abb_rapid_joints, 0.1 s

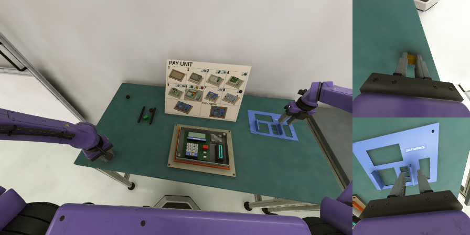R joints 120 47 12 61 122 70 -26, 545 -551 63, 0 0 -100, -15 -99 0, 33. L joints 153 42 -11 135 -73 -35 105, 330 337 22, 0 0 -100, -75 67 0, 23. Torso joints 788. Base. Camera 123 3 634, 59 3 -81, 5 -100 0
T_ROB_R: MoveAbsJ [120.2,46.8,12.0,60.9,122.4,70.1,-26.3], vmax, fine, tool0;
T_ROB_R: g_MoveTo 33.0;
T_ROB_L: MoveAbsJ [152.7,42.3,-10.8,134.8,-72.9,-35.2,105.0], vmax, fine, tool0;
T_ROB_L: g_MoveTo 23.1;
Set_torso [787.7];
Set_base [0.0,0.0,0.0];

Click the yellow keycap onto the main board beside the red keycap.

T_ROB_L: MoveAbsJ [155.2,42.2,-11.6,135.5,-70.7,-36.3,103.5], vmax, fine, tool0;
T_ROB_L: g_MoveTo 0.0;
